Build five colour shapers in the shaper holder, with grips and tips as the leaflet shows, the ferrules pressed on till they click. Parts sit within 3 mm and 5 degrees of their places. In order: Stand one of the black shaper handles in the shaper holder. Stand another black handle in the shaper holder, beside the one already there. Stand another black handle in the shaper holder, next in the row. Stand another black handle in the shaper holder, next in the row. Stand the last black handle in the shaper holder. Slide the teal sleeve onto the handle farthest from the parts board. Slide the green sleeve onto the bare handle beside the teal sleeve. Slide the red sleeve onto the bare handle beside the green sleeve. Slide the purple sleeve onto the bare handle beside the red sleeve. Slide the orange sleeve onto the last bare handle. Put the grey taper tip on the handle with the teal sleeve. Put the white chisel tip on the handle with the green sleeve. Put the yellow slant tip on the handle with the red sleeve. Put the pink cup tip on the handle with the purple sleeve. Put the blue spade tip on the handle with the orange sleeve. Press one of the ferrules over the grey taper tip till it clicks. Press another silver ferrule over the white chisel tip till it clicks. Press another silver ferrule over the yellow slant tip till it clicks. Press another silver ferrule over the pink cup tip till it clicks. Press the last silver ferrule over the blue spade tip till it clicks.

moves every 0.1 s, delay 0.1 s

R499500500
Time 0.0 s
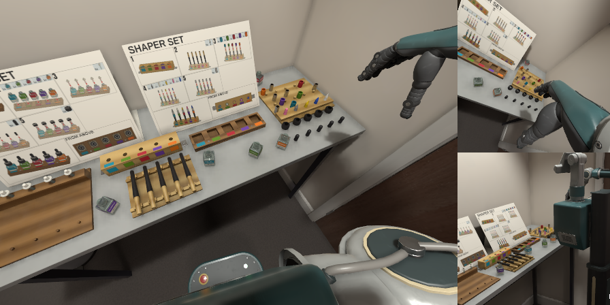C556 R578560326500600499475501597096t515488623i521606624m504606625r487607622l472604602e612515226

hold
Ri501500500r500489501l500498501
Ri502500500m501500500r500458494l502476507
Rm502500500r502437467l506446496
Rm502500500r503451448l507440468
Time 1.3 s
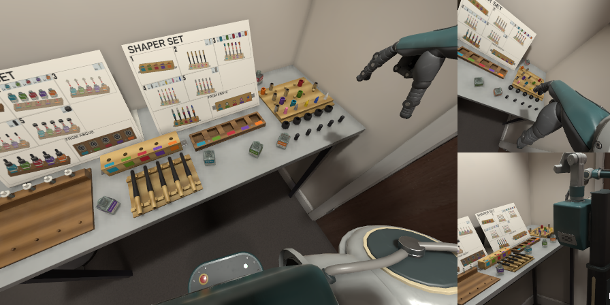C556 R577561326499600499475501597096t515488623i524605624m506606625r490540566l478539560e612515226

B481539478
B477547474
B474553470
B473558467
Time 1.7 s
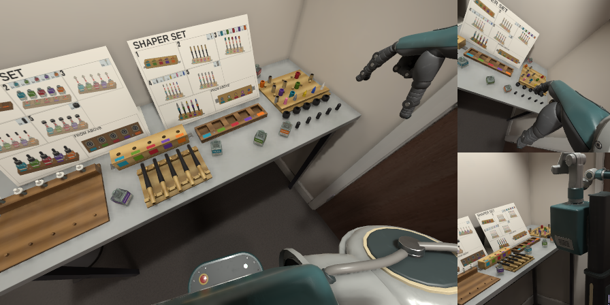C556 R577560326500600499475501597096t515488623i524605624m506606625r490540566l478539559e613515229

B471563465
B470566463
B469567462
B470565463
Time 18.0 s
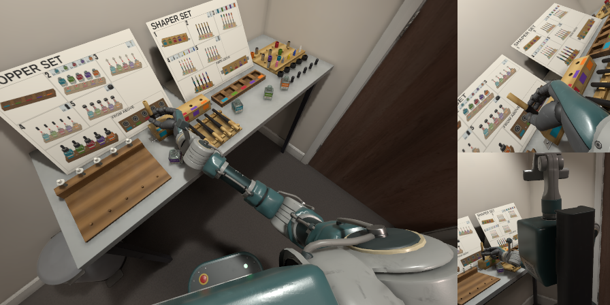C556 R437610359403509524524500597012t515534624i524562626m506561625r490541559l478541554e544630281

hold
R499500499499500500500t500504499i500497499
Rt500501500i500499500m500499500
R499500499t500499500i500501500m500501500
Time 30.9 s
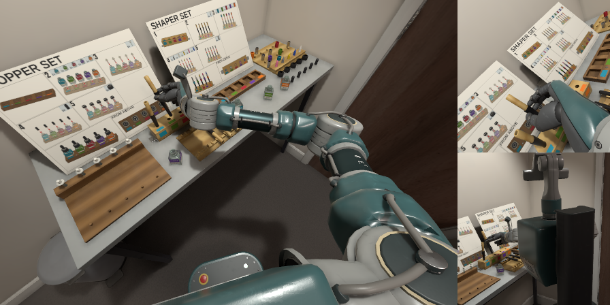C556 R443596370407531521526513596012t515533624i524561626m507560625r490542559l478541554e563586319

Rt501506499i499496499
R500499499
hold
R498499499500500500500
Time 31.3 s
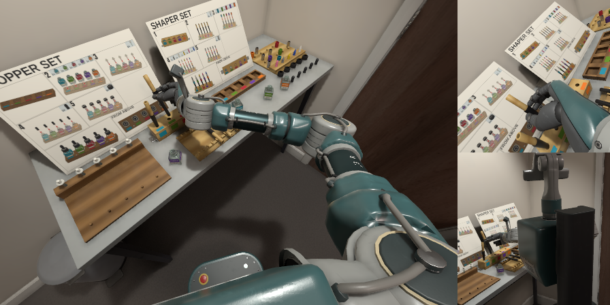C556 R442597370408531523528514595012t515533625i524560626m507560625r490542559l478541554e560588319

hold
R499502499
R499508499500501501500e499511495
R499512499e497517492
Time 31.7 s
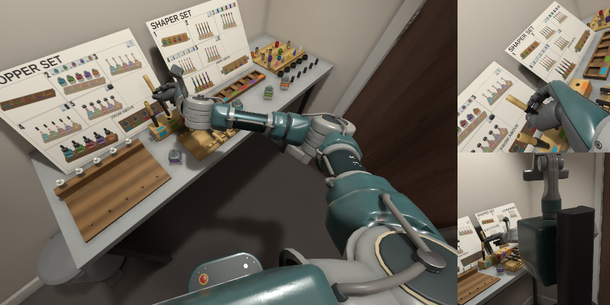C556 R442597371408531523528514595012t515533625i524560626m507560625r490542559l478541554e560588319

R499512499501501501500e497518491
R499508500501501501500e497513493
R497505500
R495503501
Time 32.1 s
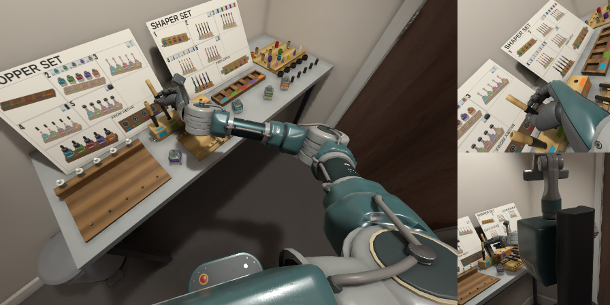C556 R442601371407529524529514595012t515533625i524560626m507560625r490542559l478541554e558594316

R495503502
R495503503
R494503504
R495502503
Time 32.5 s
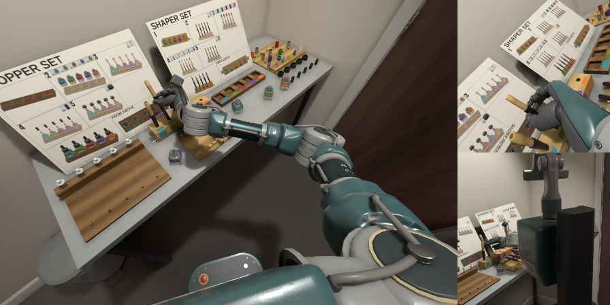C556 R440603372407529524529514595012t515533625i524560626m507560625r490542559l478541554e557596316

R498502500
R500502498
hold
hold
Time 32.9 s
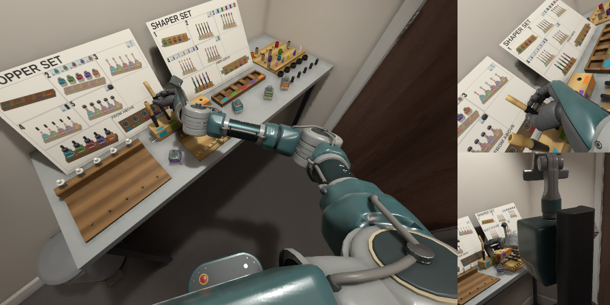C556 R440604373407529524529514595012t516533625i524560626m507559625r490542559l478541554e555596316

hold
R503499495503500503500
R507498492505500506500e508517487
R509499490506500508500e509527479
R509500491507500509500e505532474
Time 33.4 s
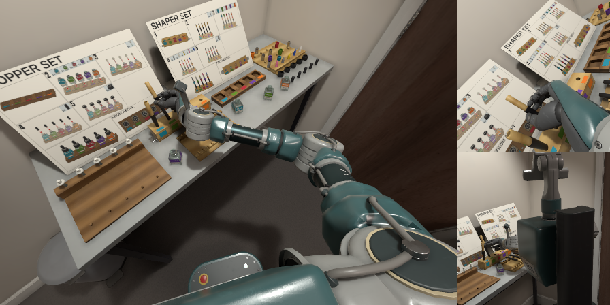C556 R441603371406523525529512595012t516533625i524560626m507560625r490542559l478541554e557599314

R508503491509500510500e501538467
R507505492511500512500e497542460
R506508493510500511500e491541457
R506510494507500509500e487536458
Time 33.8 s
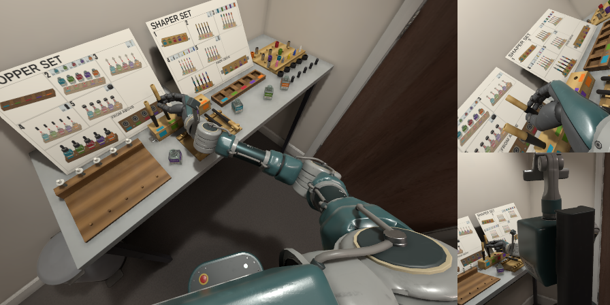C556 R445604369404506527527503596012t515533625i524560626m507560625r490542559l478541554e558613301

R504513495504500505500e487527466
R501516497502500501500e490517477
R499514499500500497500e495507491
R499511500499500495500e501500500
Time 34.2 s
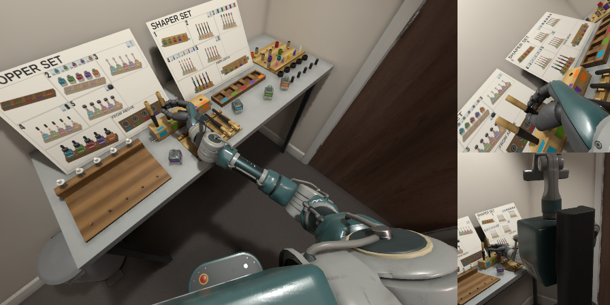C556 R446609368404500527527500596012t515533625i524560626m507560625r490542559l478541554e554624288

R499505499499500496500e503498503
Re502498502
Rt499506498i500497499
R499501499
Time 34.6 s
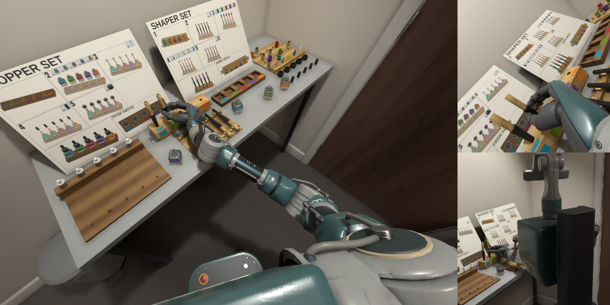C556 R446611368404504527527500596012t517533625i524560626m507560625r490542559l478541554e554624288

hold
Rt499503499i499498499m500499499
R499500499499499500500t500500501i499500500m500500501
Rt500499500i500501500m500501500
Rt500498500i500502500m500502500
Rt500498499i500503500m500503499
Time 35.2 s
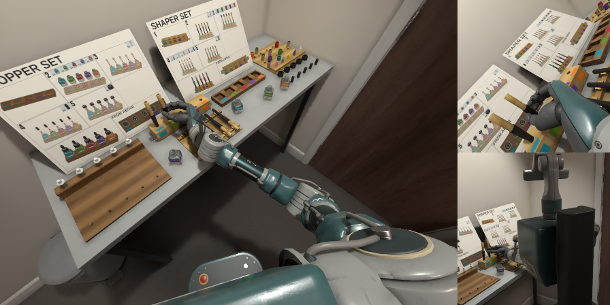C556 R446611368404504526526501597013t516532625i524561626m507560626r490542559l478541554e555624289

Rt500497500i500503500m500503500
R500499499t500494500i500507500m500506500r500500502l500500502
Rt499495500i500505500r500500503
Rr500501503
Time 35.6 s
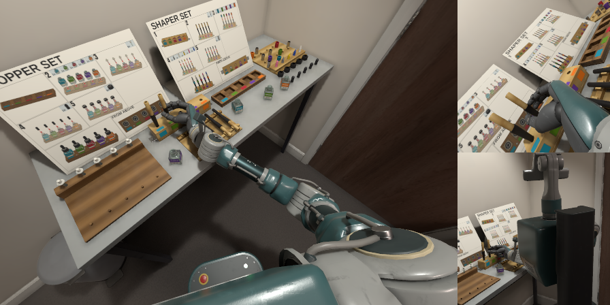C556 R446611368403504526526501597021t516529625i524565626m507565625r490542560l478541554e555624289

Rt499499500r500500502l500500502
Rr500500502
Ri500499500m499500500l500500502
Rr500500502
R501500498r500499501l500499501
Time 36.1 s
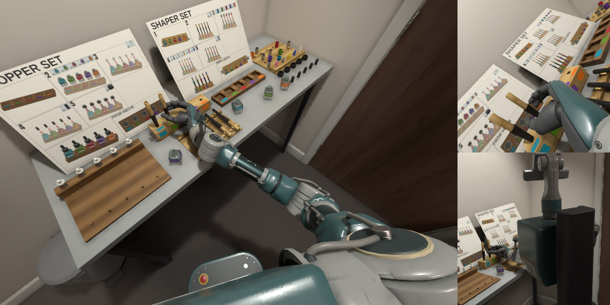C556 R446611368404504526526501597028t515525625i524568626m506568625r490542564l478541557e555624289

R510499496r500499501
R519498494501500499500t500502500i500499500m500499500r500499501
R519498494503497497500l501499501
R512498496506493496500t500501500
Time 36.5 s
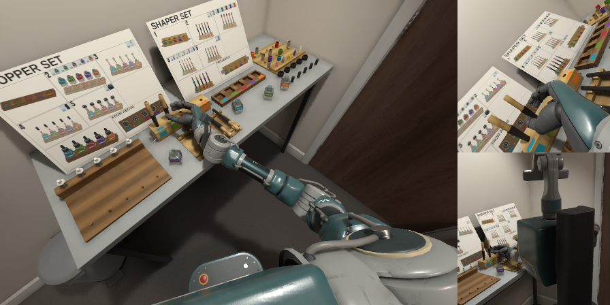C556 R451611366404505526526500597026t515526625i524567626m506567625r490541565l478540558e559623288

R507498499509489494500
R507498500511486492500
R507497499511485491500
R507498499511485491500
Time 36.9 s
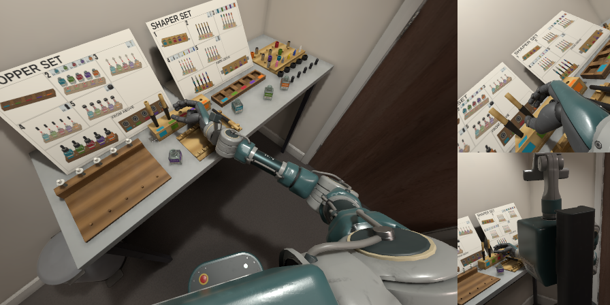C556 R454611365401512511510486599025t515527625i524567626m506567625r490540566l479539559e568618292

R506497498511485492500
R507497499511485491500
R506497499511485491500
R507497499512485491500
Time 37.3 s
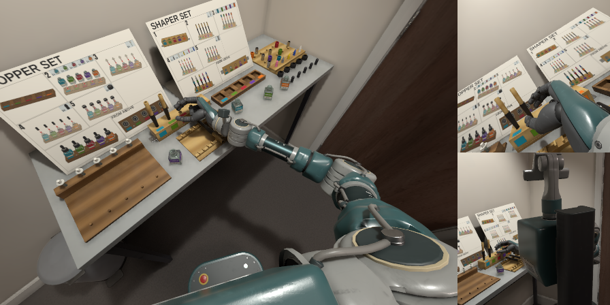C556 R457610365403523494487471595025t515527625i524567626m506567625r490540566l479539559e575608299

R506497498511485491500
R506496498511485491500
R505497499511485491500
R505497498511485492500e499485511
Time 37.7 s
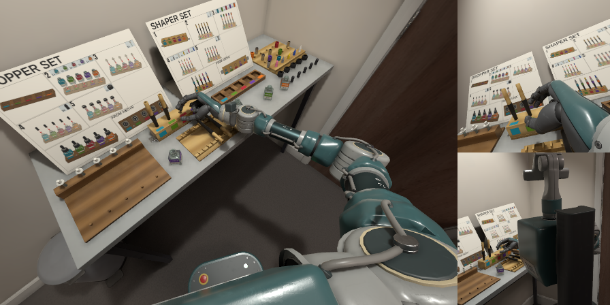C556 R460610364410537478464460584025t515527625i524567626m506567625r490540566l479539559e578597305

R506497498511485492500e497486511
R506497498511485491500e496486511
R505497498512485491500e495485512
R504497497511485491500
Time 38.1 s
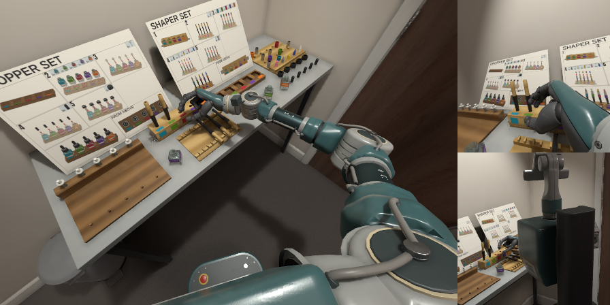C556 R463610363420551468443453567025t515527625i524567626m506567625r490540566l479539559e578591310

R505497497511485491500
R505497497511485491500
R505498497511485492500
R504498497511485492500
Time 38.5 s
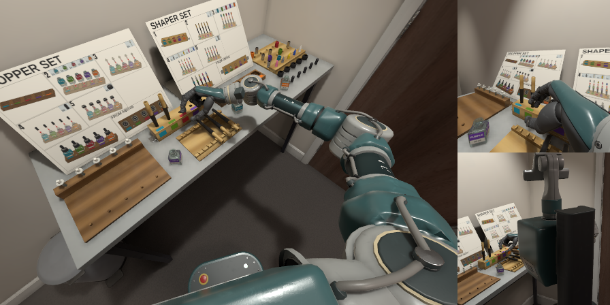C556 R466609362435566462425453546025t515527625i524567626m506567625r490540566l479539559e575585315

R505499497512486492500
R505499497512486491500
R505499496511485491500
R504499496511485491500
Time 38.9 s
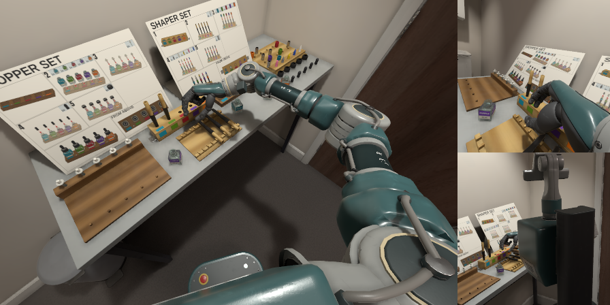C556 R469610361451578462413456522025t515527625i524567626m506567625r490540566l479539559e572579318

R505500496511485492500
R505500496511485492500
R505500495511485491500
R505501495511485491500
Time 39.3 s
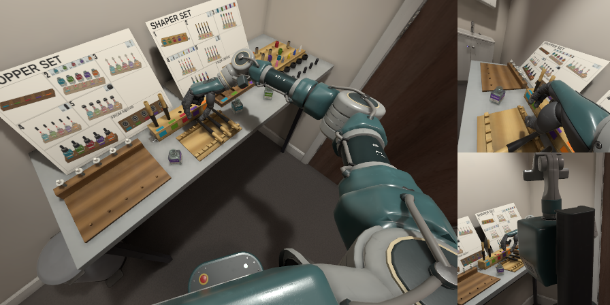C556 R472610360468589466406465497025t515527625i524567626m506567625r490540566l479539559e567574322

R505501495511485491500
R505502495511485492500
R505502496512485492500
R505503495511485491500
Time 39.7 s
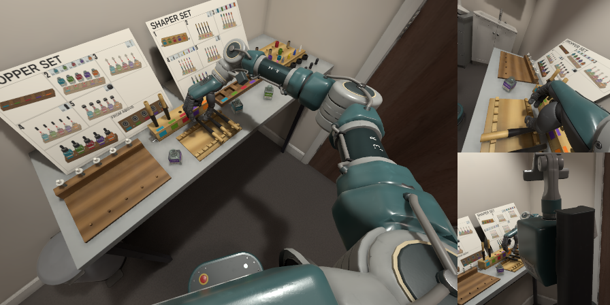C556 R475611359485596476406479473025t515527625i524567626m506567625r490540566l479539559e563569324

R505503495511485491500
R505504495511485491500
R505504495511485492500
R505505494511485492500
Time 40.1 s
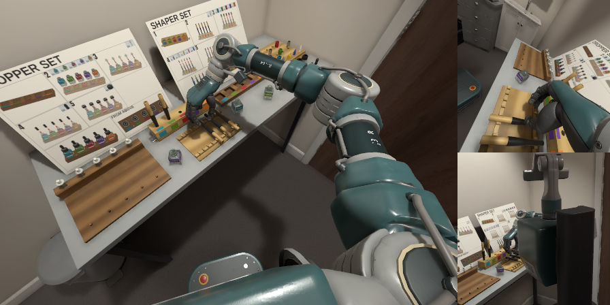C556 R478613358501599490413496451025t515527625i524567626m506567625r490540566l479539559e560565326

R505505494511485492500
R505506494511486492500
R505506495510488492500
R504506496508490494500
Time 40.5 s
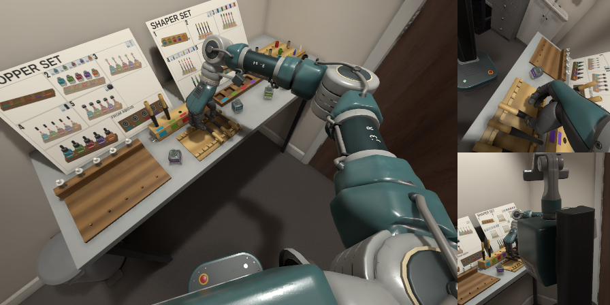C556 R481616357512599507425514435025t515527625i524567626m506567625r490540566l479539559e558562327

R501503497505494497500
R500501498
hold
hold
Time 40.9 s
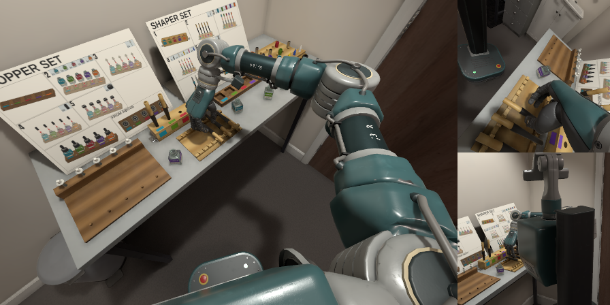C556 R482617357515598514430521431025t515527625i524567626m506567625r490540566l479539559e558561327

hold
R500507499t500502499i500497499m500499499
R501515499501500501500t500507499i500495499m500497499r500500498l500500499
R501519500t500501500i500498500m501500500r500500501l500500501
R501517500t500504499i500498500m500499500r500500499l500500499
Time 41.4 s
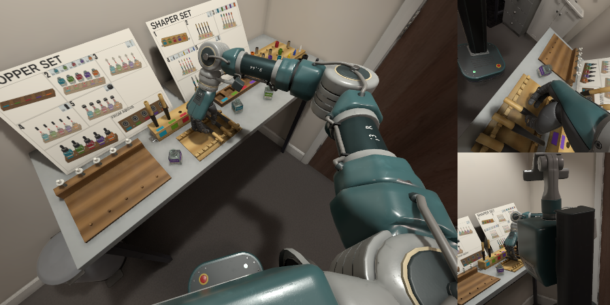C556 R482620357515598514430520431020t515529624i524564625m506566625r490540565l479539559e558562327

R500513500t500499500i500501500r500500501l500500501
R500510499t500501500i500499500l501500500
Rt500503500i500498500m500498500r500500498l501500498
Rt500504499i500498499r500500497
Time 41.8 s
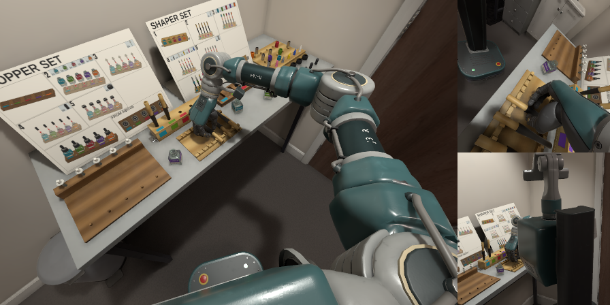C556 R482626357514598514430520431018t515531624i524563625m506565625r490540566l479539559e558565327

Rt500498501i500502500m500499501r500500501l500500501
Ri500501500m500496500
Ri500501500
Rt500499500m500495500
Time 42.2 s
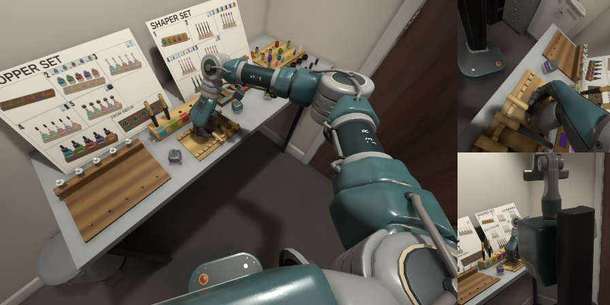C556 R482626357514598514430520431017t515530625i524563625m506563625r490540566l479539559e558565327

Rm500496500
Ri500501500m500496500
Rt500506499i500499500m500499499r500500499
R500500499t500508499i500498500m500499499r500500497l500500498
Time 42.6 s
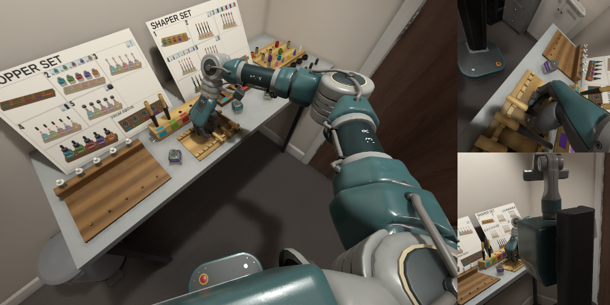C556 R482626357514598514430520431016t515529625i524564625m506558626r490540566l479539560e558565327

hold
Ri500498500m500496499r500500497l501500497
Rm500495498r500500497
Rr500500497l501500498
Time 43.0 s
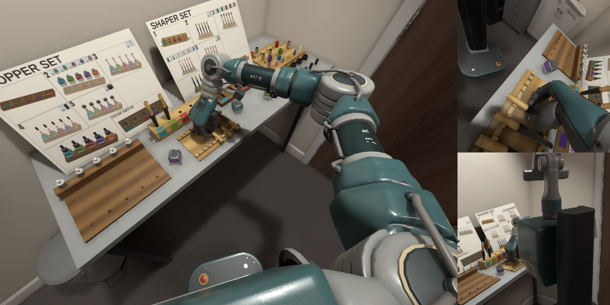C556 R483626358514598514430520431013t515533625i524562625m506560626r490540563l479539557e558565327

Rl500501498
hold
R499498499r499501499l500501499
R499492499
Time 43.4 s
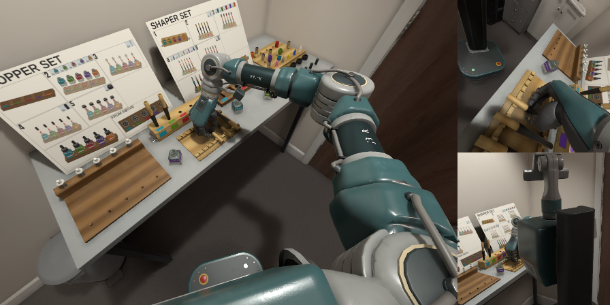C556 R483626357514598514430520431013t515532625i524561625m506559625r490540560l479540555e558565327

R499485498499502501500
R499484499496506503500
R499488500493511505500
R499492502491514507500
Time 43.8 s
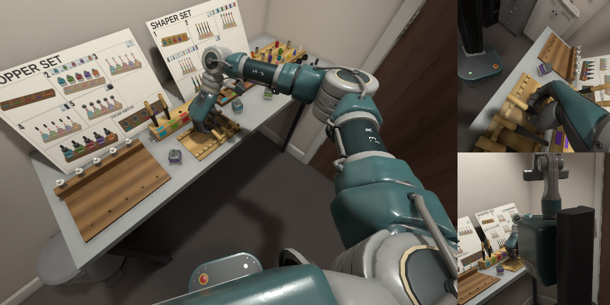C556 R482621357513599510426516435013t515532625i524561625m506559625r490541560l479541554e559564327

R499492502490515508500
R499491502490515509500
R499491502490515509500
R498492502490515510500
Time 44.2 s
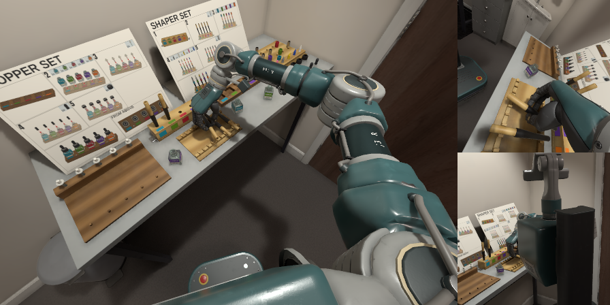C556 R482618358502600495413499450013t515532625i524561625m506559625r490541560l479541554e563566325

R497492502490515510500
R497493502489515510500
R497492503489514510500
R497493503490514510500
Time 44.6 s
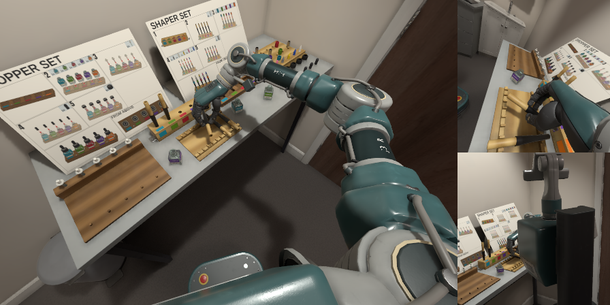C556 R480615359485597481406480471013t515532625i524561625m506559625r490541560l479541554e567570323

R497492503490515510500
R497492503490515510500
R497493503490515510500
R496493503490514510500
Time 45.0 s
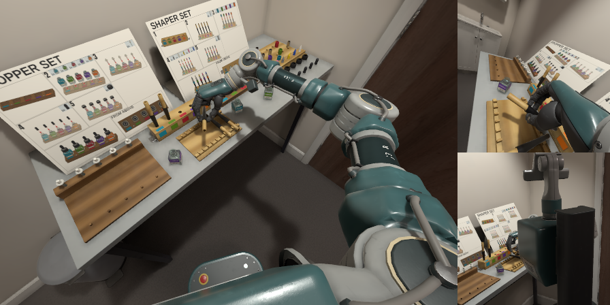C556 R478612360467590472407465494013t515532625i524561625m506559625r490541560l479541554e572574320

R495494503490514510500
R495493503490515510500
R495493502489515509500
R495493503489515509500
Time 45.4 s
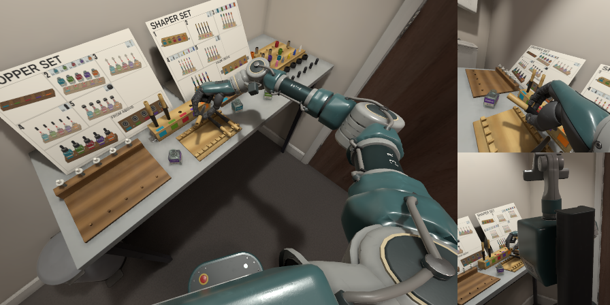C556 R476609362450580468414453519013t515532625i524561625m506559625r490541560l479541554e577578317

R494494503490515509500
R494493503490515509500
R494493503489515509500
R494494503489515508500
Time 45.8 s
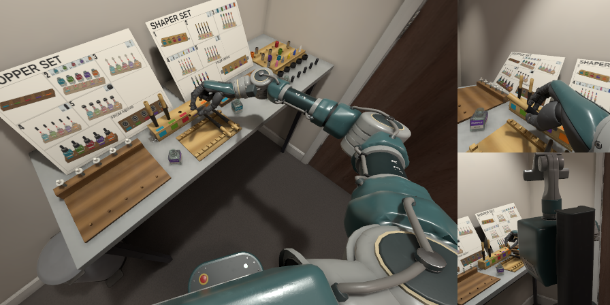C556 R473606364434568469426448543013t515532625i524561625m506559625r490541560l479541554e580581313

R493494503489516508500
R492493503489516507500
R492494503489515507500t500506498m500497499r500501499l500500499
R492494504489515507500
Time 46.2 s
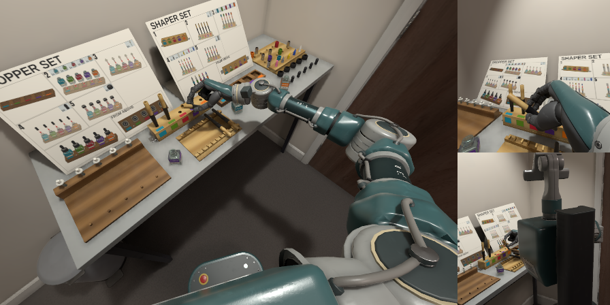C556 R470603366421556475444450566013t515532625i524561625m506559625r490541560l479541554e584584310

R491494503488515507500
R490494503488515506500
R490494503488515505500
R490493504488516505500
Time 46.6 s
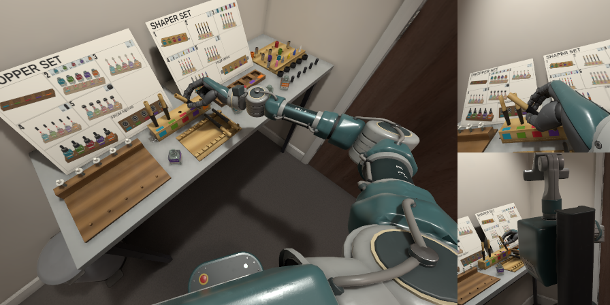C556 R466600368412545484464459583012t516533624i524562625m507559626r490542559l478541553e585584309

R490493504487516505500
R489494504487515505500e494493507
R489495505487515504500e492498506
R488497505486514503500e489500507
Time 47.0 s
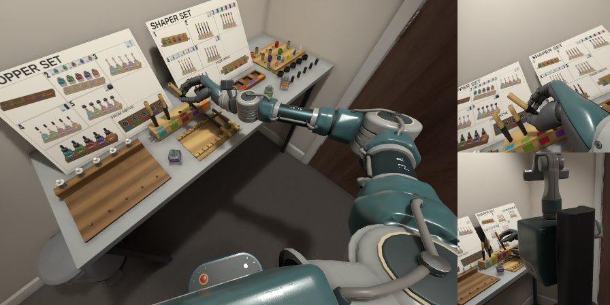C556 R462598371407536496486473595012t516533624i524562625m507559626r490542559l478541553e584578312

R487496505486514503500e487500508
R487496505486515503500e484503508
R486496506486515503500e482502509
R486498507486514503500e478501511
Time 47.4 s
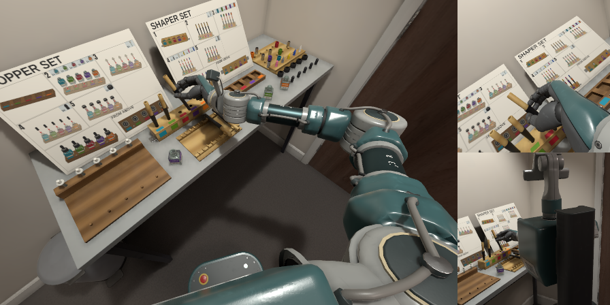C556 R458596374406533509507493600012t516533624i524562625m507559626r490542559l478541553e579579315

R485500508487514503500
R486502508489513503500
R488502507491511503500e479515503
R493502504e486514500
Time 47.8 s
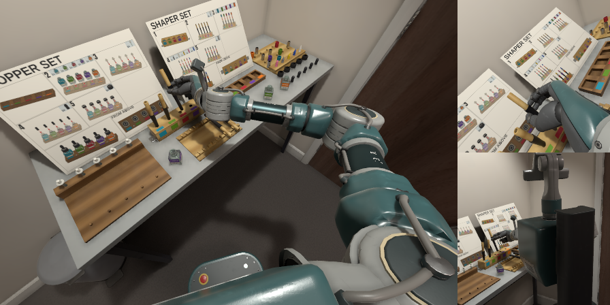C556 R452597378407531520525511596012t516533624i524562625m507559626r490542559l478541553e570581319

R497501501
hold
hold
hold
R498508500501498498500
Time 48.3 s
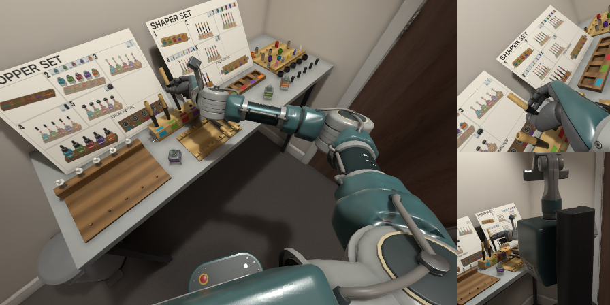C556 R451597379408531522528514595012t516533624i524562625m507559626r490542559l478541553e567584319

R498515501502497497500
R497514502502497498500
R496506502
R496502501
